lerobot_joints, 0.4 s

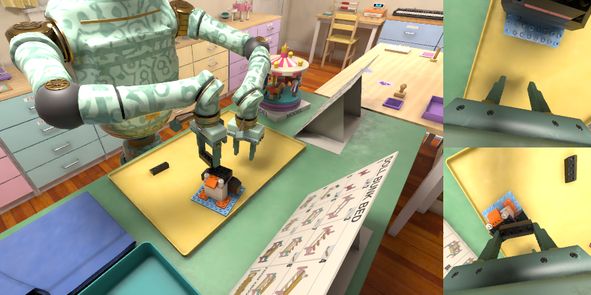R joints 91 15 -93 88 116 -102 24, 484 -25 145, -2 1 -100, -99 15 2, 63. L joints 80 28 -90 90 104 -97 16, 499 122 71, -1 -1 -100, -97 -23 1, 47. Torso joints 305. Base. Camera 883 -383 598, -55 56 -62, 72 69 -1
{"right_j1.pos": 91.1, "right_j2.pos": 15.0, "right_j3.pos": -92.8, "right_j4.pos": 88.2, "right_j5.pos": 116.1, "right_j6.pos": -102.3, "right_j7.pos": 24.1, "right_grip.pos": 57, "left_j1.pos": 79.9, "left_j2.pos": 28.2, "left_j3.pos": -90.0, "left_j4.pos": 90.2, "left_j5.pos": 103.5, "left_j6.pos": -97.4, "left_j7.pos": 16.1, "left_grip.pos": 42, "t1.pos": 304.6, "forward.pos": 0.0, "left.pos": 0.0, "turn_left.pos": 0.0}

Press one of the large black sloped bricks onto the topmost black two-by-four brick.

{"right_j1.pos": 87.7, "right_j2.pos": 10.6, "right_j3.pos": -88.9, "right_j4.pos": 77.9, "right_j5.pos": 113.4, "right_j6.pos": -104.7, "right_j7.pos": -1.4, "right_grip.pos": 48, "left_j1.pos": 79.9, "left_j2.pos": 28.2, "left_j3.pos": -90.0, "left_j4.pos": 90.2, "left_j5.pos": 103.5, "left_j6.pos": -97.4, "left_j7.pos": 16.1, "left_grip.pos": 42, "t1.pos": 304.6, "forward.pos": 0.2, "left.pos": 0.0, "turn_left.pos": 0.0}
